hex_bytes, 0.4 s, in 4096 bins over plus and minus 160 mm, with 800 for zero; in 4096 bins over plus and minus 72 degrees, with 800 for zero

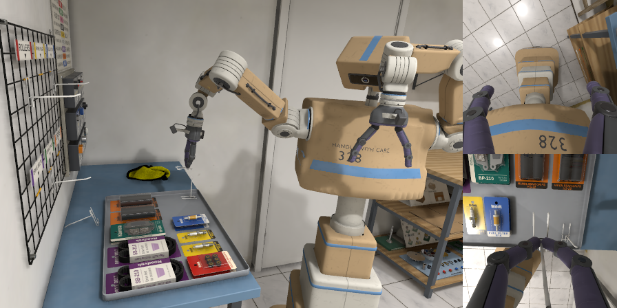R -139 377 1129, -13 99 -4, -34 -1 94, 0, tips 0 -7 146, 0 9 147. L 418 227 815, 0 100 0, -100 0 9, 126, tips 0 75 146, 0 -74 147. Base. Camera 566, 2 28 96, 100 -7 0

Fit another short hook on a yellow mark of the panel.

BBC5E353B7FC993802FEC800800800800800800800800800800800800000800800800800800800800800800
